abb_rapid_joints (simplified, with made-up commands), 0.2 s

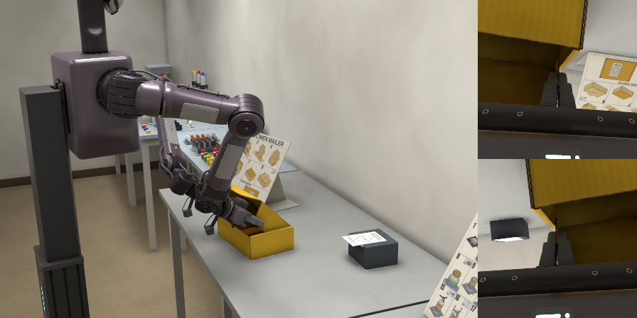R joints 79 20 -146 101 11 -73 135, 496 -106 116, 85 -2 -53, 6 100 6, 2. L joints 76 22 -144 101 21 -73 124, 494 104 116, 85 2 -53, -6 100 -6, 2. Torso joints 886. Base. Camera -332 -1642 813, 43 86 -27, 89 -45 -4
T_ROB_R: MoveAbsJ [78.9,19.9,-146.2,101.2,11.4,-73.3,135.4], v10, fine, tool0;
T_ROB_R: g_MoveTo 2.0;
T_ROB_L: MoveAbsJ [75.6,22.3,-144.2,100.7,20.9,-73.5,123.7], v10, fine, tool0;
T_ROB_L: g_MoveTo 2.0;
Set_torso [885.7];
Set_base [0.0,0.0,0.0];

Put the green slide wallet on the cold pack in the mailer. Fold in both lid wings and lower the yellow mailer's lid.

T_ROB_R: MoveAbsJ [72.6,21.0,-146.6,97.7,35.1,-72.9,113.1], v150, fine, tool0;
T_ROB_R: g_MoveTo 0.0;
T_ROB_L: MoveAbsJ [72.5,20.4,-146.8,97.9,35.9,-74.6,112.7], v80, fine, tool0;
T_ROB_L: g_MoveTo 0.0;
Set_torso [884.7];
Set_base [-0.2,0.0,0.0];
